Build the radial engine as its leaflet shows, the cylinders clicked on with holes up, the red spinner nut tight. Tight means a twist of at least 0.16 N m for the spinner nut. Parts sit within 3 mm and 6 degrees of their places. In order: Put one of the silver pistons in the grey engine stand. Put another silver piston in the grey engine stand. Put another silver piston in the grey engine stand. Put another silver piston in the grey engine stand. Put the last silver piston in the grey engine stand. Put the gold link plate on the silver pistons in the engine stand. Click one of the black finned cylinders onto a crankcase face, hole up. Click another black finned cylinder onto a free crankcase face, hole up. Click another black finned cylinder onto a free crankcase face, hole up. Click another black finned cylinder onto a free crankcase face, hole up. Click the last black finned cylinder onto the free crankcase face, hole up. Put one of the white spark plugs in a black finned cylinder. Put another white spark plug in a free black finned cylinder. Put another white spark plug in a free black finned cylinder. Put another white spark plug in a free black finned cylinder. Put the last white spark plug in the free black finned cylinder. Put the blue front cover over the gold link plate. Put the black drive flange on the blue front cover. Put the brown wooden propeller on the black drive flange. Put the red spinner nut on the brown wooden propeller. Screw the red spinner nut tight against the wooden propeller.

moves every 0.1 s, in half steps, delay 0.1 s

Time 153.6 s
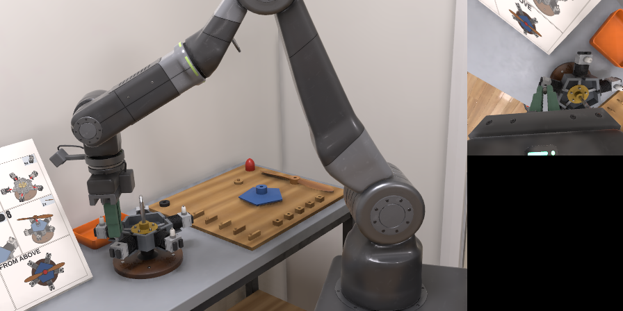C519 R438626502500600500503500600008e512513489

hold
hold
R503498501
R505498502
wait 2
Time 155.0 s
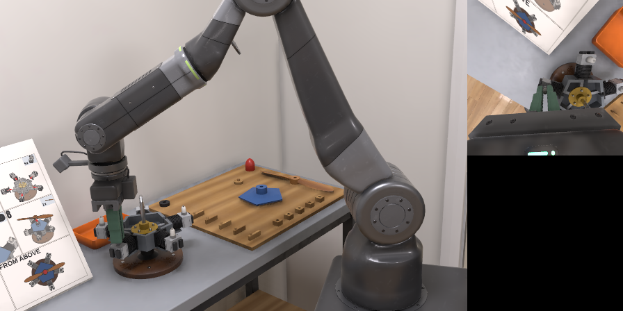C519 R438629503499600500503500600008e511514489

hold
hold
R502500499500500500514
R502500499500500500513
hold
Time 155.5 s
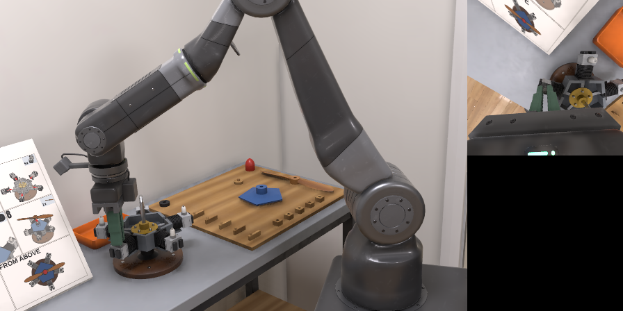C519 R438630503499600500503500600008e510514489

hold
R503490501
R503474501
R506446504500502500523
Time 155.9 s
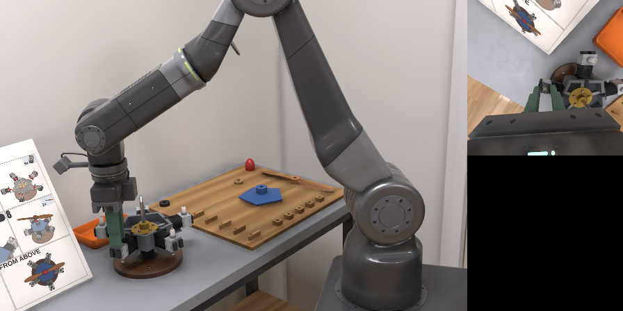C519 R438629503499600500503500600021e511514489

R513412512
R530402536500504500500
R555418565500508500500
R572454587500512500500
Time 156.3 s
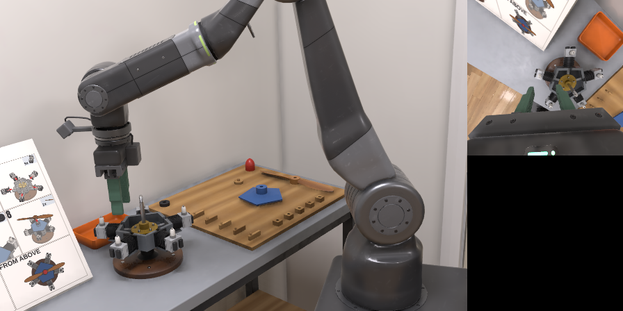C519 R443612508499600500505500600044e521509490

R580490599500514500500
R582518602502514499500
R581532600502514499500
R583536600501514497500
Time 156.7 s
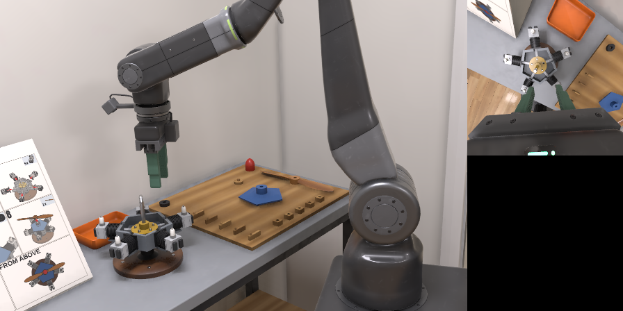C519 R459611529499600500515500599044e533506496

R583538600501514497500
R581538600502514499500
R580538599502514499500
R580540599502514499500
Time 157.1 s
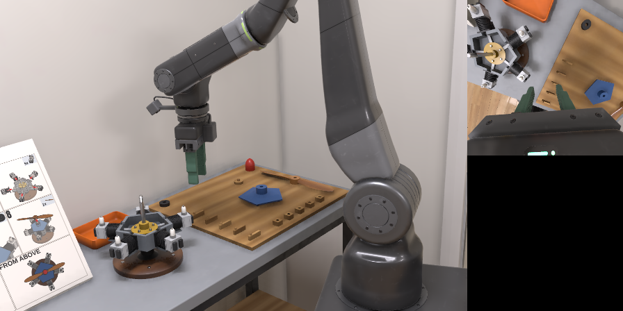C519 R477618550499600500525501597044e535506502

R581540600502514499500
R580538599501514497500
R578538597501512497500
R575540594502512499500
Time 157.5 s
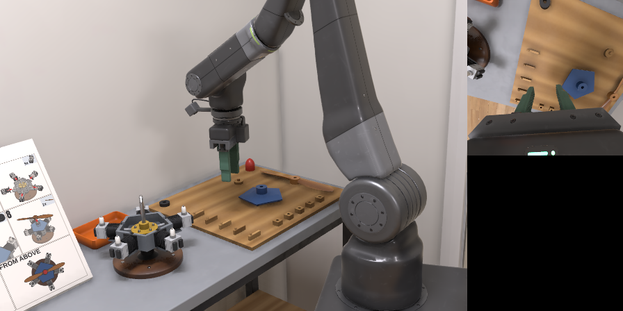C519 R494626571500600499535501594044e535507512

R572542589502512499500
R561542574502510499500
R542538553502508499500
R525528529
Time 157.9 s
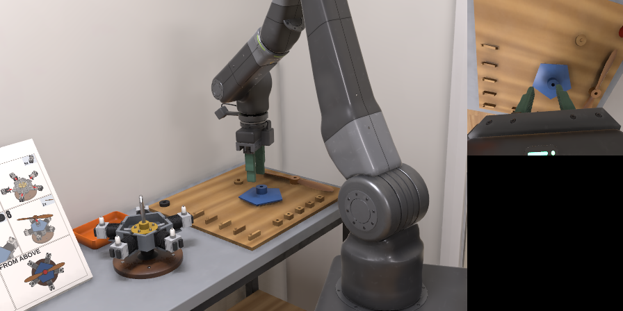C519 R507635588500600500542501591044e533511525

R510514511
hold
hold
hold
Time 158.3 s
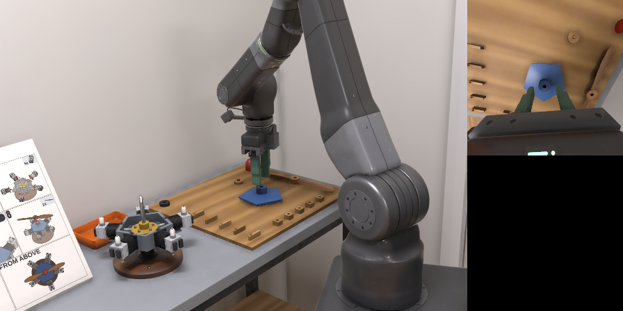C519 R509638591500600500543500590044e533513530

hold
hold
R499500496
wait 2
R501498497
hold
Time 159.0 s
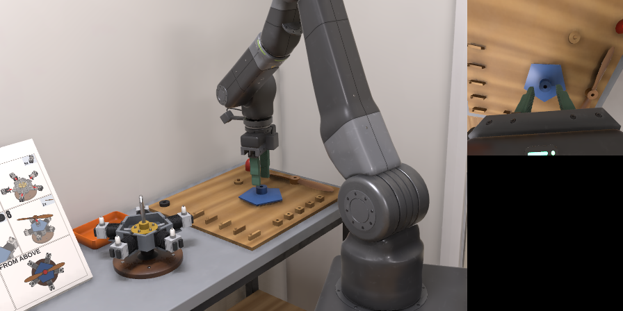C519 R509638590500600500543500590044e532513529

R501506497
R501520497
R501530497
R501530497
R500522500500500500460
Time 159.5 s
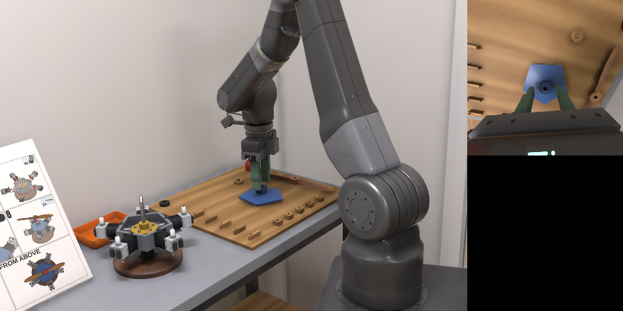C519 R509642590500600500543500590044e531515532

R500510500500500500460
R499500498500500500460
R501498497500500500460
hold
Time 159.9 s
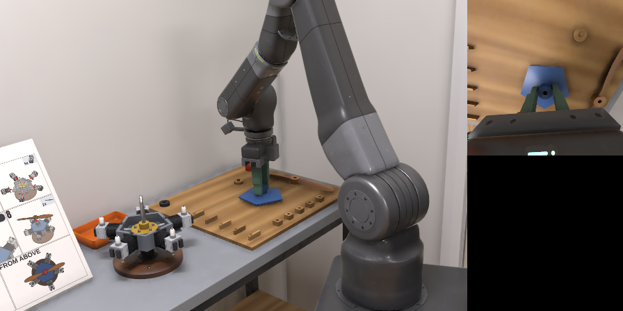C519 R509645590500600500543500590027e529516534

hold
R499488496
R495470491
R484454478500496500500
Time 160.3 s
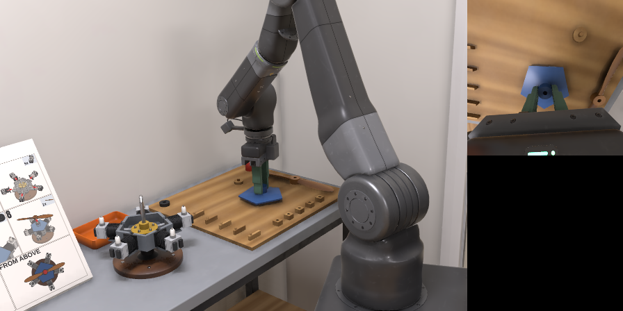C519 R509644590500600500543500590027e530516533

R469448462500494500500
R456448448500490500500
R446450439500488500500
R438450429500486500500
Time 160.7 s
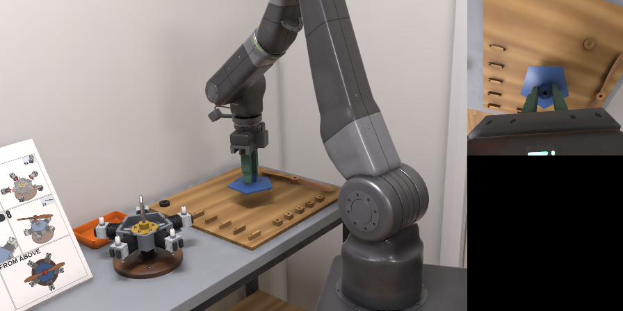C519 R501633582500600500538500592027e532511523

R433452422498486501500
R430454417498486501500
R424454415499484503500
R422452413501484502500
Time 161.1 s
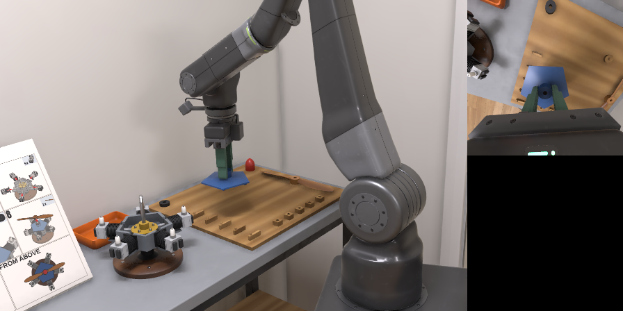C519 R487623565501600500528500596027e534508511

R424454415500484500500
R424454415498484501500
R424454415498484501500
R424456415498484501500
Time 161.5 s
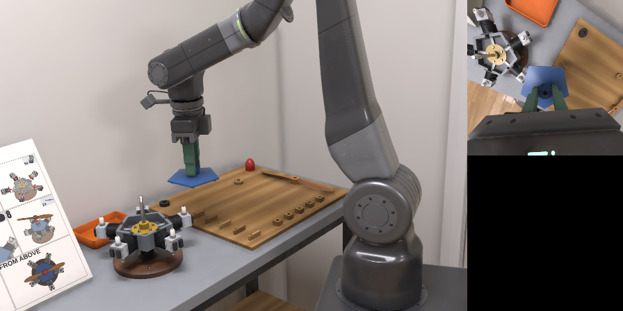C519 R470613547500600501517499599027e535506502

R427460416498484501500
R429470421498484501500
R433480426498486501500
R446498439498488501500
